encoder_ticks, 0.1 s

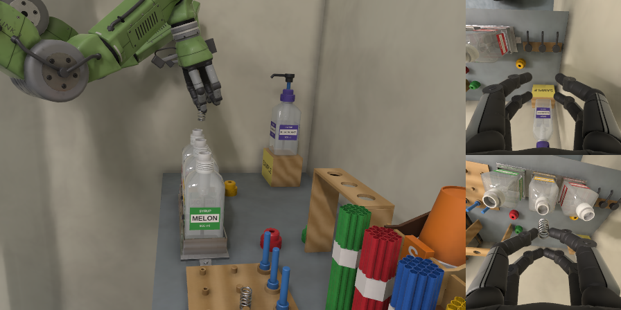R joints -34 -4 45 89 111 146 56, 485 24 1048, 34 2 -94, -7 100 0, 13, tips 18 -14 146, 18 15 145, -18 6 142, -18 -6 143. L joints 17 -2 46 80 124 149 8, 527 315 1024, 21 -2 -98, 11 99 0, 36, tips 18 26 147, 18 -26 146, -18 -26 146, -18 26 146. Torso joints 804. Base. Camera 314 -778 1156, 27 92 -27, 96 -27 5
1658,1999,2559,3058,3309,3704,2691,13,18,-14,146,18,15,145,-18,6,142,-18,-6,143,2244,2030,2575,2955,3459,3747,2134,36,18,26,147,18,-26,146,-18,-26,146,-18,26,146,804,0,0,2048

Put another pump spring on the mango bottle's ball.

1667,2011,2560,3033,3313,3719,2679,0,18,-2,141,18,-3,138,-18,-4,138,-18,4,138,2244,2030,2575,2955,3459,3747,2134,36,19,27,147,18,-27,147,-18,-27,147,-18,27,146,804,0,0,2048
